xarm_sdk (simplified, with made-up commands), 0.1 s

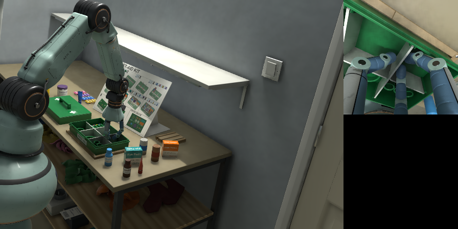R 408 161 38, -3 2 -100, 1 -100 -3, 15, tips 0 -17 146, 13 8 146, -12 8 146. Base. Camera -371 -1101 779, 62 69 -38, 77 -62 14
arm.set_servo_cartesian([408.4, 161.2, 38.3, -178.6, 1.9, 0.6])
arm.set_gripper_position(89)
arm.move_thumb(0.0, -17.3, 146.3)
arm.move_index(12.6, 7.6, 146.0)
arm.move_middle(-12.0, 7.8, 145.7)
base.move(0.0, 0.0, 0.0)

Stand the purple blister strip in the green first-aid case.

arm.set_servo_cartesian([408.4, 161.2, 38.5, -178.6, 1.9, 0.6])
arm.set_gripper_position(104)
arm.move_thumb(0.0, -16.3, 146.2)
arm.move_index(14.5, 8.2, 146.2)
arm.move_middle(-15.3, 8.9, 146.7)
base.move(0.0, -0.1, 0.0)
